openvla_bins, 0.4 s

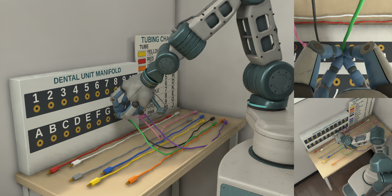R -88 44 972, -57 60 57, -82 -42 -38, 6, tips 0 -16 156, 14 0 156, 0 9 152, -9 0 152. Camera 1212, -1 -97 -23

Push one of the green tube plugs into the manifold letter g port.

119 141 151 127 128 128 0 128 128 128 128 128 128 128 128 128 128 128 128
